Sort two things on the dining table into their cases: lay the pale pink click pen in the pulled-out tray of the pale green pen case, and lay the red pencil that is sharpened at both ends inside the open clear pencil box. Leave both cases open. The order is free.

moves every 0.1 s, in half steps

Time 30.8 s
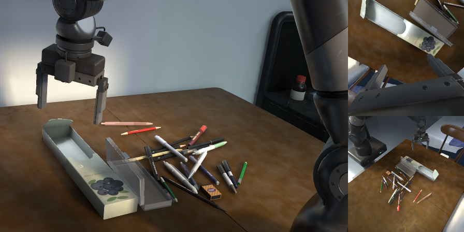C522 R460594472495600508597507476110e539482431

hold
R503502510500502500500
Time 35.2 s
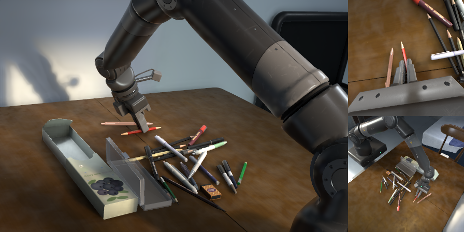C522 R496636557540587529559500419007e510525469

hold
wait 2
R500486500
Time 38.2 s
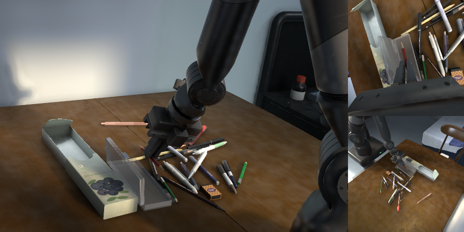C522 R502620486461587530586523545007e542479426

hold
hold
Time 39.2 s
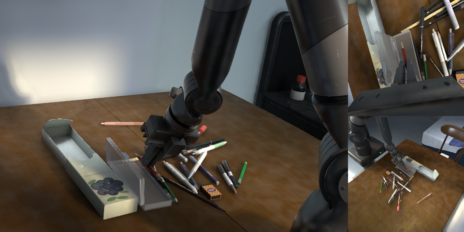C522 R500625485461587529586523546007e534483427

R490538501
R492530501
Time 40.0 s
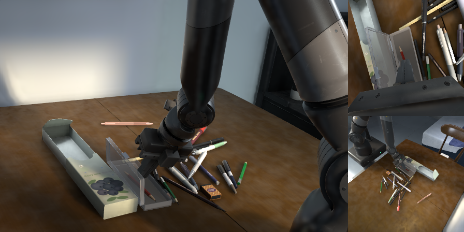C522 R498631486461587529586523546000e526488429

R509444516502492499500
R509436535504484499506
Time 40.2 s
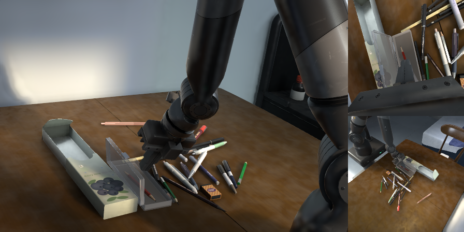C522 R499626487460587529584523549000e534484429

R506444563506476500500
R500464584508468499508
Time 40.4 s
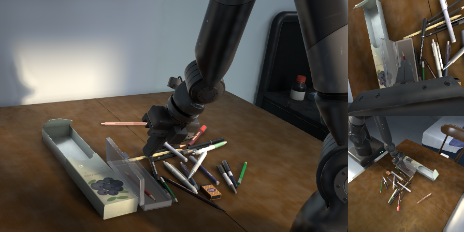C522 R500619492458586528580521556000e542481431

R496484590508464499500
R494492586508462499510
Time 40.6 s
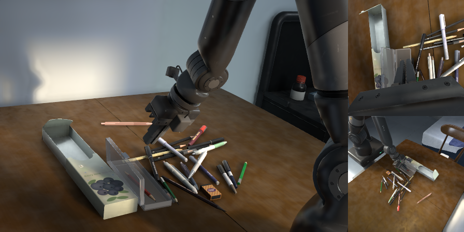C522 R500617502455586525573519566006e543482437

R495498582508460499500
R494502578509460501505
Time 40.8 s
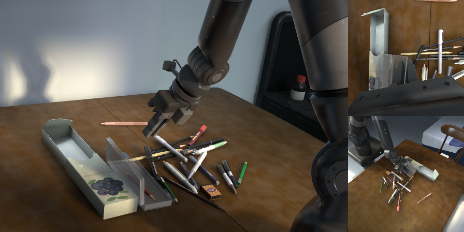C522 R499617510452585521563517576011e540484443

R495504575509460503500
R494502573509462503504e474538555
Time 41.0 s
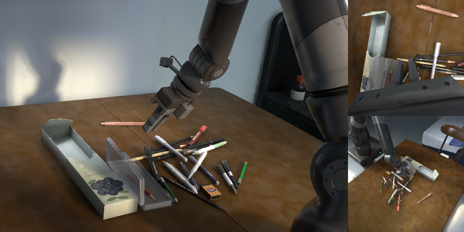C522 R499618518449584517551514585016e538488449

R494502571509462503500
R492504572510460505505
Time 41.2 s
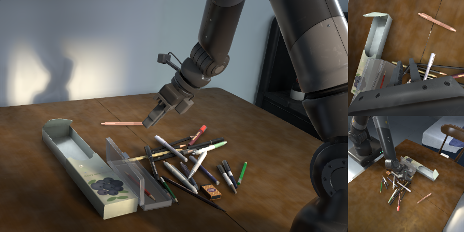C522 R498618525446584512539512591020e536492454

R493504574508460506500
R493504574508462506504
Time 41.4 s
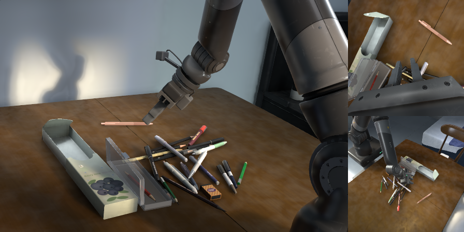C522 R498618533444582507525509596025e534496461

R493504574508462506500
R491506576509462508503
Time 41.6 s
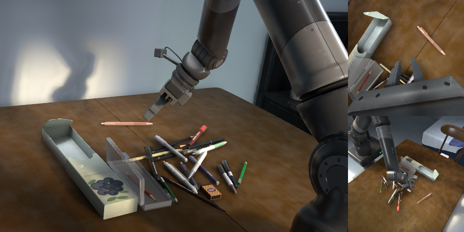C522 R497619541442581501512507599029e534501468

R488508580507462508500
R487510584507462508500
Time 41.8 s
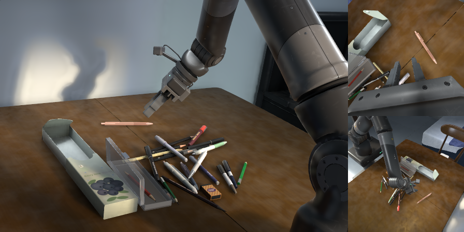C522 R496619549440580495498504600032e534508475

R484514585505464509500
R479520578504470507500
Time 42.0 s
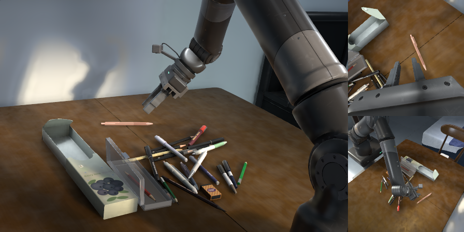C522 R495621558439578488484502599032e534516483

R477524558504478505500
R478524535503486503500
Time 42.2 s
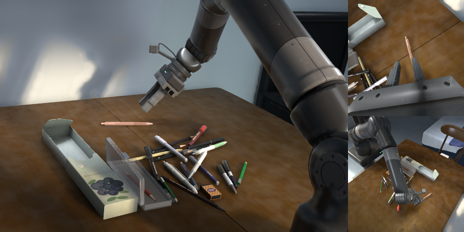C522 R493623564439578484475501597032e535524489

R486516515501494504500
R492506502501498502500
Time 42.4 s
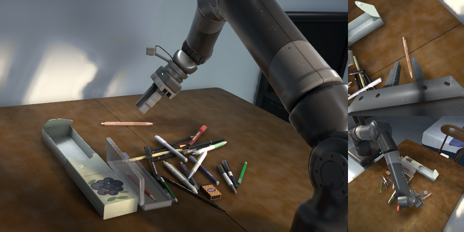C522 R491625566439577482473500596032e534528491

hold
hold
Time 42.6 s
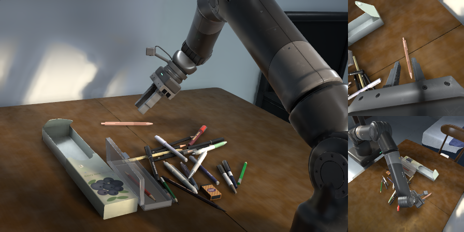C522 R491625566439577482472500596032e534528491

R491512499500500500496
R480526496
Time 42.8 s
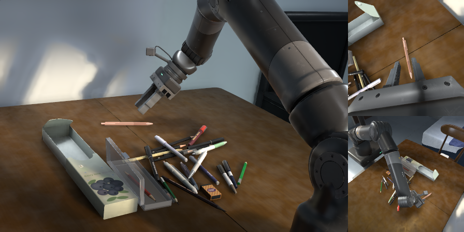C522 R490626566439577482472500596032e534528491

R472536492
R474534492
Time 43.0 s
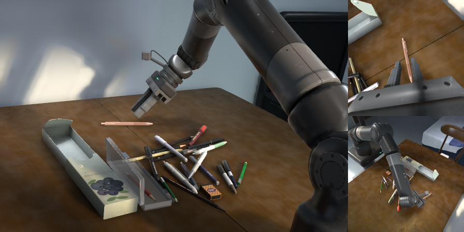C522 R487630565439577482472500596028e533531492

R477528493500502500496
R482522495
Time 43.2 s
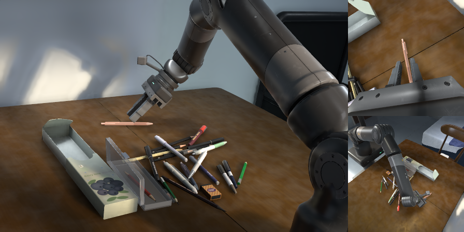C522 R485633565439577482472500596024e531532492

R486518496500500500497
R489514497
